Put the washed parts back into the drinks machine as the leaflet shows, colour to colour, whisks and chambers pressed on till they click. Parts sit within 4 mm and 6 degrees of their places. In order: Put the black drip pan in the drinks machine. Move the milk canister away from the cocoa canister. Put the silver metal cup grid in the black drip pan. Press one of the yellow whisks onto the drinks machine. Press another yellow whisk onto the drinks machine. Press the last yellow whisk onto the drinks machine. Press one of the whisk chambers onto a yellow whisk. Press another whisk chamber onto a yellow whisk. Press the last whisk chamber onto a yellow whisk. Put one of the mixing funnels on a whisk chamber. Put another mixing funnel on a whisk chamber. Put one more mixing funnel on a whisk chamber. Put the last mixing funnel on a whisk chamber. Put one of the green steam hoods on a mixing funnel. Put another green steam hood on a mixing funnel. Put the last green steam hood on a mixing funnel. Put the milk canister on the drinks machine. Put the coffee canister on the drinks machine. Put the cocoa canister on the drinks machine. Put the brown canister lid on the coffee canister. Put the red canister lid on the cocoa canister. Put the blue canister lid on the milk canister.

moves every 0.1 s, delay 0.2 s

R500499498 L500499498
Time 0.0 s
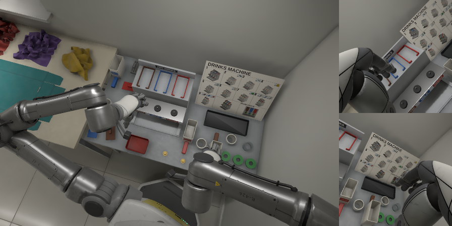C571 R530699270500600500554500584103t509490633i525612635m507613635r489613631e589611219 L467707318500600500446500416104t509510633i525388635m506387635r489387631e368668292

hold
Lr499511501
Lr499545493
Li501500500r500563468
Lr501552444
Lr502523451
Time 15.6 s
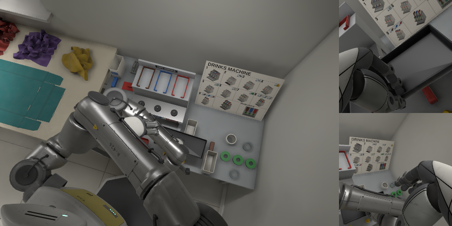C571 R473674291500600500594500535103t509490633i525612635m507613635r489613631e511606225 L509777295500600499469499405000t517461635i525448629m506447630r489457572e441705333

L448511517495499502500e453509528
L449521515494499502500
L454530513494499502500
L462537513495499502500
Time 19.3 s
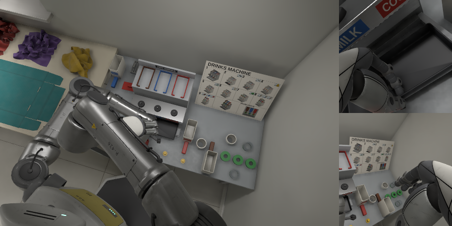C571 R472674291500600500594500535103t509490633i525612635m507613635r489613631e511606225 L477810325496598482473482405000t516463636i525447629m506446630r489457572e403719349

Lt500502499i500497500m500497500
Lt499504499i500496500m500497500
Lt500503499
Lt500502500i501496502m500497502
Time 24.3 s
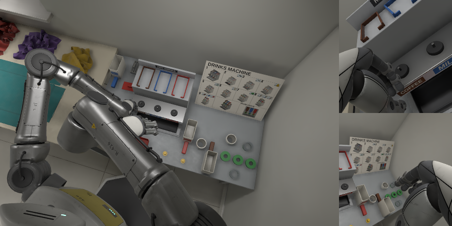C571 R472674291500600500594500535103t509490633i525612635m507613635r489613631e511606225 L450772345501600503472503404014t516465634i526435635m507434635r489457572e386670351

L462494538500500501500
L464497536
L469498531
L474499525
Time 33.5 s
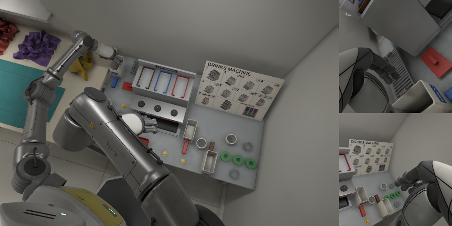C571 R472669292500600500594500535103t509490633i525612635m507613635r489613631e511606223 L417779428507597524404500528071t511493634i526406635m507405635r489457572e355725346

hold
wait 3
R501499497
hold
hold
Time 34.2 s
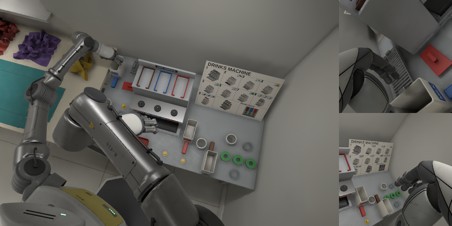C571 R472669292500600500594500535103t509490633i525612635m507613635r489613631e511606223 L417780428507597525404500527071t511493634i526406635m507405635r489457572e355725346

hold
L500506498
L500515498
L500524498
L500526499
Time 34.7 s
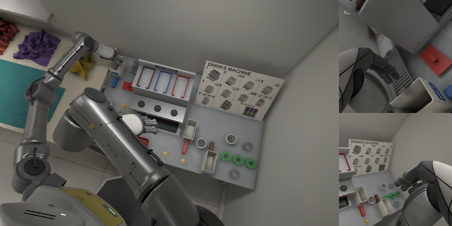C571 R472669291500600500594500535103t509490633i525612635m507613635r489613631e511606223 L417782428507597525404500527071t511493634i526406635m507405635r489457572e356726346

L500524498
L500517498
L500509498
hold
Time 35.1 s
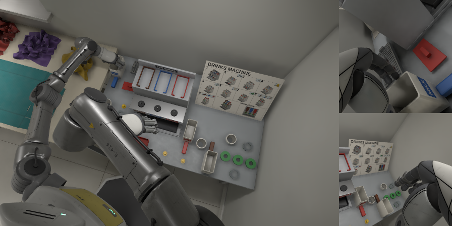C571 R472669291500600500594500535103t509490633i525612635m507613635r489613631e511606223 L416791428507597525404500527071t511493634i526406635m507405635r489457572e359730345

hold
hold
Lt500497500i500504500m500503500
Lt501496500i500505500m500505500
Li500505500m500505500
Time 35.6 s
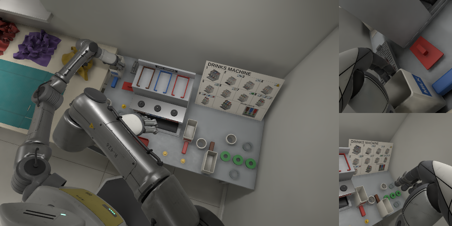C571 R472669291500600500594500535103t509490633i525612635m507613635r489613631e511606223 L416794428507597525404500527071t511493634i526406635m507405635r489457572e360731345

Lt501496500i500505500m500505500
Lt501496500i500505500m500505500
Lt501496500i500505500m500505500
Lt501496500i500505500m500505500
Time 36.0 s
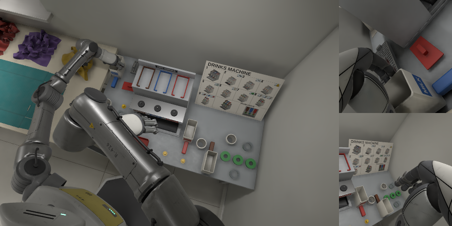C571 R472669291500600500594500535103t509490633i525612635m507613635r489613631e511606223 L416794428507597525404500527060t512488634i526412635m507412635r489457572e360731345

Lt501496500i500505500m500505500
Lt500493500i499503500m500503500
Lt502475495i499511498m500510497r500500497
Lt504459489i498519496m499518494
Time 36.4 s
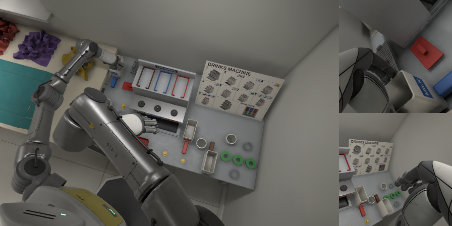C571 R472669291500600500594500535103t509490633i525612635m507613635r489613631e511606223 L416794428507597525404500527053t513486634i526417636m507416635r489457572e360731345

Lt504455486i498522495m499521493r500500497
L501493498t505454485i498525494m499524492r500500497e501495502
L501484498t505455484r500500497e498491503
L500471498t505455484r500500497
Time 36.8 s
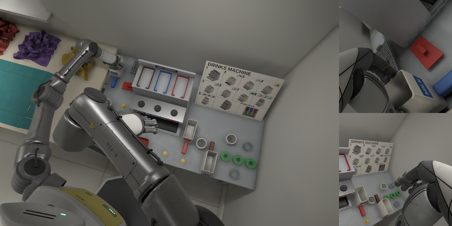C571 R472669291500600500594500535103t509490633i525612635m507613635r489613631e511606223 L416794428507597525404500527049t513483634i526417635m507417635r489457568e359730345

L500460497t505455484r500499497
L499451498t505455485r500499497
L500445498t505455485r500499497
L501442498t505455484r500499497
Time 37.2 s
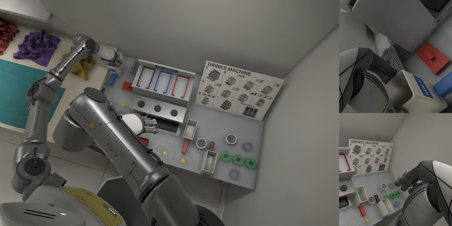C571 R472669291500600500594500535103t509490633i525612635m507613635r489613631e511606223 L416779428507597525404499527049t513483634i527417635m507417635r489456564e354724346

L502441498t505455484
L503441497t505455484r500499499e500472506
L506441495t505455485r500498499e502472506
L508442493t505455485e505475506
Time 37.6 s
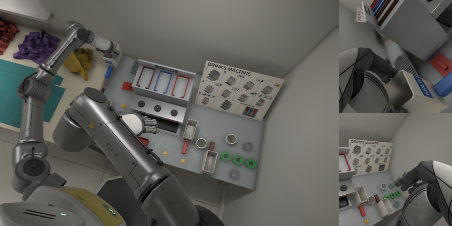C571 R472669291500600500594500535103t509490633i525612635m507613635r489613631e511606223 L417756428507597525404500527049t513483634i527417635m507417635r489455561e352714348

L512444490500501499500t505455485e507477506
L517445488t505455484e509478505
L522448486t505455484e512477506
L527451483t505455485e516480507
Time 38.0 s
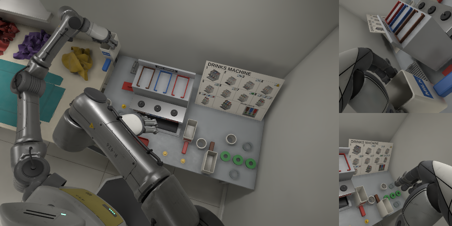C571 R472669291500600500594500535103t509490633i525612635m507613635r489613631e511606223 L421736425508596525404500528049t513483634i527417635m507417635r489453560e352706349

L532455480t505455485e518484506
L536460477t505455485e519485506
L540464475t505455485
R500500498 L542470474t505455485
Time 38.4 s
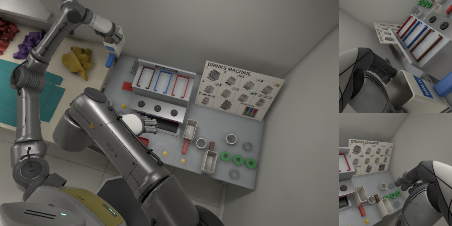C571 R472669291500600500594500535103t509490633i525612635m507613635r489613631e511606223 L434715418507596525404500528049t513483634i527417635m507417635r489453560e357696351

L545474473t505455485
L546479472500501500500t505455485
L548482470t505455485
L548485470t505455485
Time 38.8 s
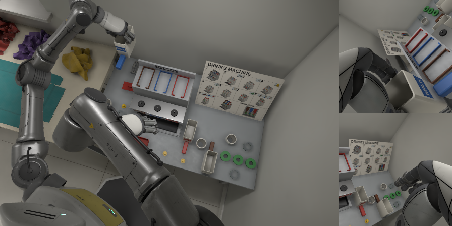C571 R472669291500600500594500535103t509490633i525612635m507613635r489613631e511606223 L450705409507596525404500528049t513483634i527417635m507417635r489453560e364693353

L549488470t505455485
L549490470t505455485
L549492470t505455485
L549494469t505455485e535495499
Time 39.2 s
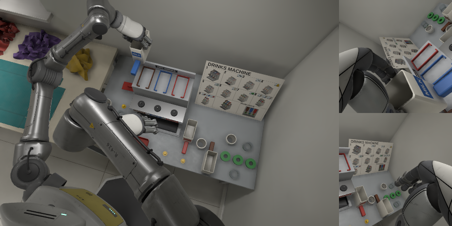C571 R472669291500600500594500535103t509490633i525612635m507613635r489613631e511606223 L470700397507597525404500529049t513483634i527417635m507417635r489453560e376691354

L549496470t505455485e535496497
L549498470t505455485e538497496
L549500470t505455485e539499494
L550501469500501499500t505455485e541497493
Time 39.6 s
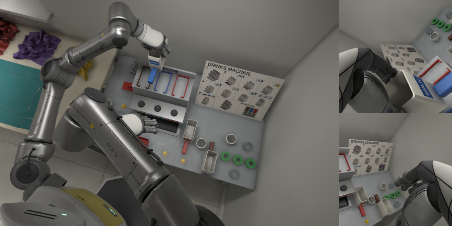C571 R472669291500600500594500535103t509490633i525612635m507613635r489613631e511606223 L492699384507597525404500529049t513483634i527417635m507417635r489453560e394689353

L549504469t505455485
L549505470t505455485
L548509470t505455485
L548510470t505455485
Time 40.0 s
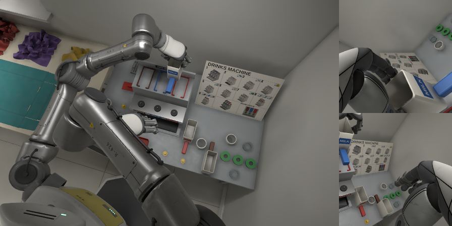C571 R472669291500600500594500535103t509490633i525612635m507613635r489613631e511605223 L510700374508597525404500529049t513483634i527417635m507417635r489453560e406688351

L547512470t505455485
L546516472t505455485
L545520473t505455485
L543526474t505455485
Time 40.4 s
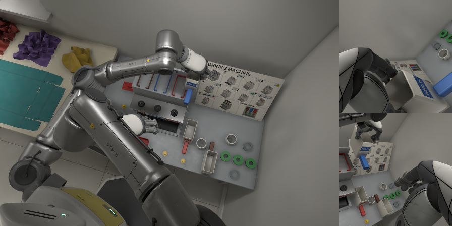C571 R473669291500600500594500535103t509490633i525612635m507613635r489613631e511605223 L530705362507597524404500530049t513483634i527417635m507417635r489453560e422689345

L540530475t505455485
L536535477501501500500t505455485
L532540480t505455485
L527545484t505455485
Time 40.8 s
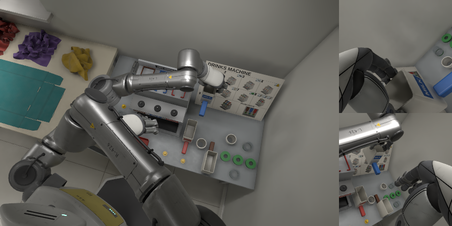C571 R473669291500600500594500535103t509490633i525612635m507613635r489613631e511605223 L548716352507597524404500530049t513483634i527417635m507417635r489453560e437692336

L521549487t505455485e517523483
L515553490500500499500t505455485e512526486
L510555493t505455485e510527488
L506555495t505455485
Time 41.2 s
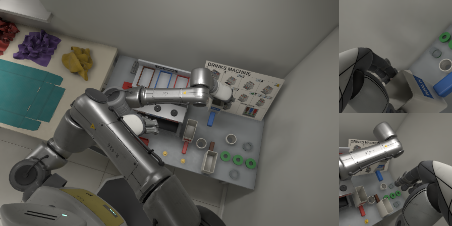C571 R473669291500600500594500535103t509490633i525612635m507613635r489613631e511605223 L559735345507597525405499530049t513483634i527417635m507417635r489453560e447700328

L503556497t505455485
L500555499t505455485
L498553499t505455485
L498547500t505455485
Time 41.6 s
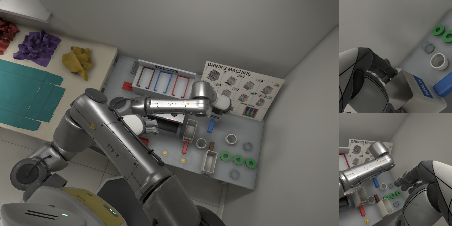C571 R473669291500600500594500535103t509490633i525612635m507613635r489613631e511606223 L563759343507597525405500531049t513483634i527417635m507417635r489453560e450711323

L498539500t505455485
L498530499t505455485i496525494
L498522499t505455485
L498513499t505455485i497525494
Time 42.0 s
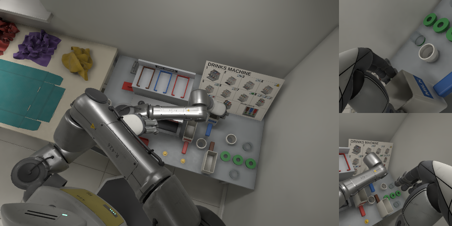C571 R473669291500600500594500535103t509490633i525612635m507613635r489613631e511606223 L563779344508597525405500530049t513483634i526417635m507417635r489453560e451723317

L498504499t505455485
Lt505455485
Lt505455485
Lt505455485
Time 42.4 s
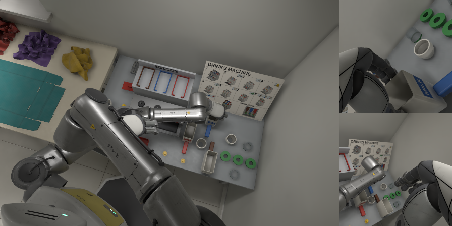C571 R473669291500600500594500535103t509490633i525612635m507613635r489613631e511606223 L563783344508597525405500530049t513483634i526417635m507417635r489453560e452724316

Lt505455485
Lt505455485
L496498499t505455485
Lt505455485
Lt505455485
Lt505455485
Lt505455485
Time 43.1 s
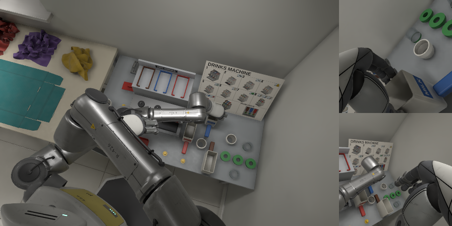C571 R473669291500600500594500535103t509490633i525612635m507613635r489613631e511606223 L562783344508597525405500530049t513483634i526417635m507417635r489453560e451725317

L498500499t505455485
L498506499t505455485
L499512498499500500500t505455485
L499515498t505455485
L499514498t505455485e508498490
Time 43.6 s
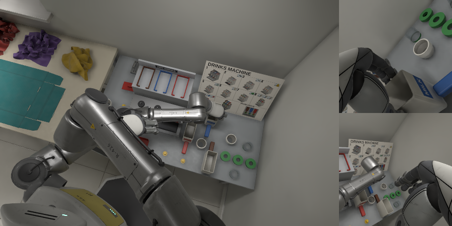C571 R473669291500600500594500535103t509490633i525612635m507613635r489613631e511606223 L562785344508597525405500531049t513483634i526417635m507417635r489453560e452725315

L498511499t505455485e506496493
L498506499t505455485e505496495
L498504498t505455485e505497494
L498504499t504455485e505497493
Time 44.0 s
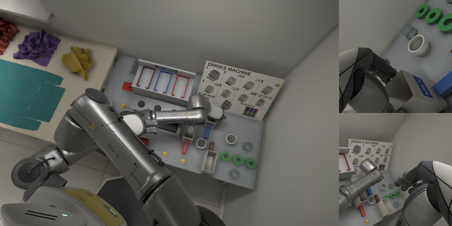C571 R473669291500600500594500535103t509490633i525612635m507613635r489613631e511606223 L563790344508597524405500530049t513483634i526417635m507417635r489453560e454725313

L498504498t504455485e505497493
L497503498t504455485e504498495
L497501499t504455485
Lt504455485
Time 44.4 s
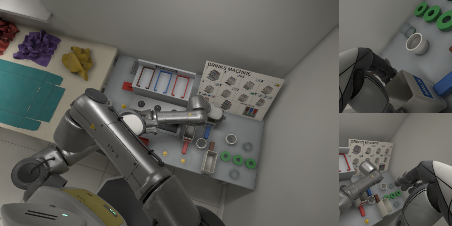C571 R473669291500600500594500535103t509490633i525612635m507613635r489613631e511606223 L563793344508597524405500530049t513483634i526417635m507417635r489453560e456724311

Lt504455485
Lt504455485
Lt504455485
Lt504455485
Lt501476495i499513498m499512497
Lt500499500i500501500m500501500
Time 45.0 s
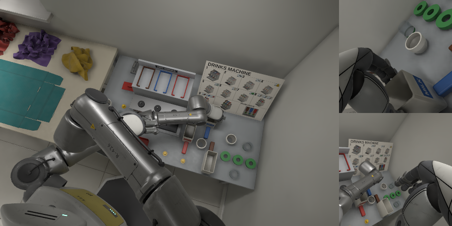C571 R473669291500600500594500535103t509490633i525612635m507613635r489613631e511606223 L563794344508597524405500530050t513483634i526417635m507417635r489453560e456724310

Lt500501500i500499500m500499500
hold
Lt500499500i500499500m500499500
Lt500499500i500499500m500499500
Lt500503500i500495500m500495500
Lt499507499i500492500m500492500r500502505
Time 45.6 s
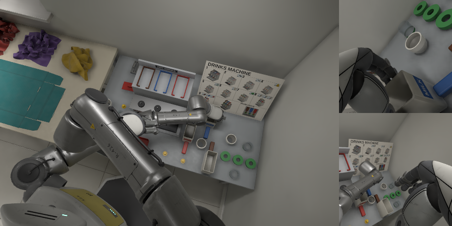C571 R473669291500600500594500535103t509490633i525612635m507613635r489613631e511606223 L563794344508597524405500530055t513486634i526415636m507415635r489453560e456724310

Lt499507500i500491500m500491500
Lt499503500i500496500m500495500r500501506
Lm500499500r500501506
Li500502500m500502500r500501505
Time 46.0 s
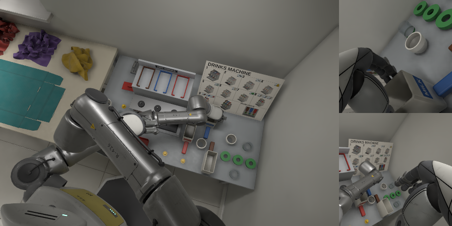C571 R473669291500600500594500535103t509490633i525612635m507613635r489613631e511606223 L563794344508597524405500530070t512492634i526406636m507406635r489455565e456724310

L497494498t500499500r500501504
L498486499e497491508
L498476500t500499500e494485514
L497466499
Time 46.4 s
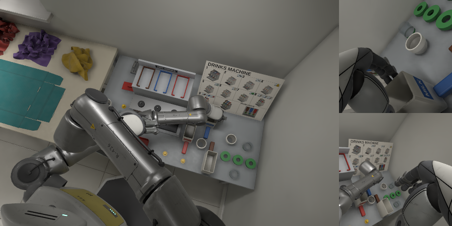C571 R473669291500600500594500535103t509490633i525612635m507613635r489613631e511606223 L563792344508597524405500530068t512491634i526408636m507407635r489456571e455723312

L495458495498498500500
L492450492496496501500
L490447488494495502500
L489447486492495502500e489473518
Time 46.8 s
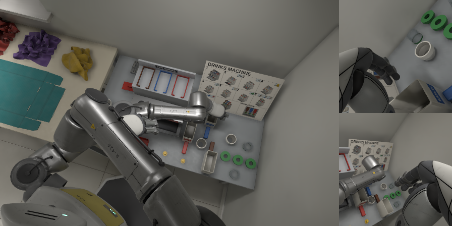C571 R473669291500600500594500535103t509490633i525612635m507613635r489613631e511606223 L562776342507597522404500528067t512491634i526408636m507407635r489456571e450715322

L489447485491494502500e490471515
L489446485491493502500e492475512
L489448485491493502500e492479509
L490451486492494502500e495482505
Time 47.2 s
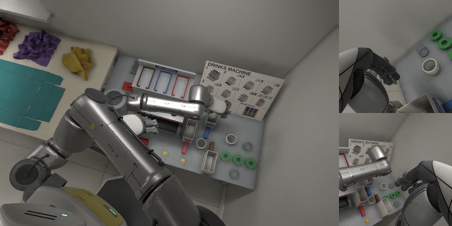C571 R473669291500600500594500535103t509490633i525612635m507613635r489613631e511606223 L558755336503599512402500519067t512491634i526408636m507407635r489456571e444704330

L491456488493495501500e498482504
L492463490495497501500e497482503
L493472492497498501500
L495479493498498501500
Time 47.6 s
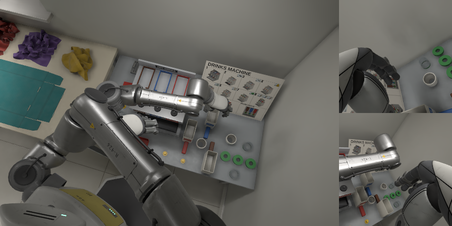C571 R473669291500600500594500535103t509490633i525612635m507613635r489613631e511605223 L554739332501600503401501513067t512491634i526408636m507407635r489456571e442698333

L497486496498499500500
L498493498
hold
L499499499
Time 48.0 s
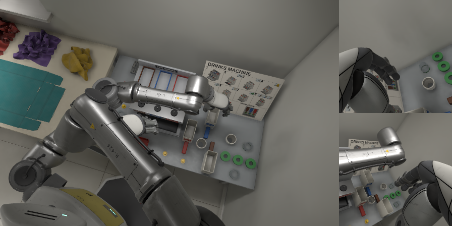C571 R473669291500600500594500535103t509490633i525612635m507613635r489613631e511606223 L553731330500600500401500511067t512491634i526408636m507407635r489456571e440693334

hold
hold
hold
L500500499
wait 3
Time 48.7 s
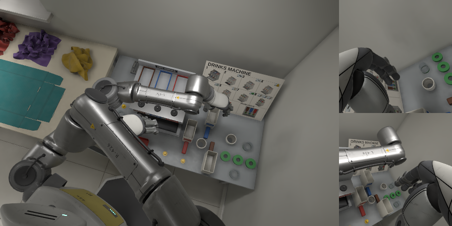C571 R473669291500600500594500535103t509490633i525612635m507613635r489613631e511606223 L553731330500600500401500511067t512491634i526408636m507407635r489456571e441693334

hold
B500501504
B499502511
B499504520
B498505529
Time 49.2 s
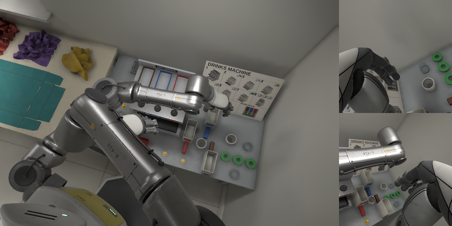C571 R472669291500600500593500536103t509490633i525612635m507613635r489613631e510606224 L552731330500600500401500510067t512491634i526408636m507407635r489456571e439693334

B498506537
B497508545
B497509551
B496511558
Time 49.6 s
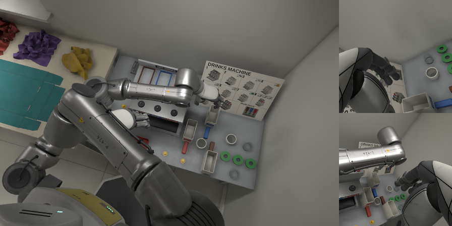C571 R462669297500600500590500544103t509490633i525612635m507613635r489613631e505606234 L538731343500600500400500501067t512491634i526408636m507407635r489456571e423693336

B495511565
B495513571
B495513575
B494514579
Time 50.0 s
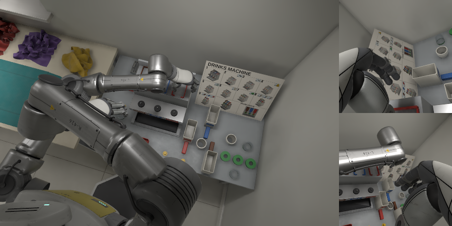C571 R445669303500600500582500557103t509490633i525612635m507613635r489613631e497606246 L513731360500600500401500487067t512491634i526408636m507407635r489456571e403693337

B494514582
B494515585
B494515587
B493516588
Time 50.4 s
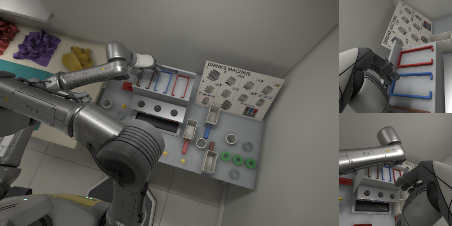C571 R412669308500600500565500576103t509490633i525612635m507613635r489613631e475606268 L465731380500600500407500462067t512491634i526408636m507407635r489456571e359693329

B494516587
B494515586
B494515585
B494514583
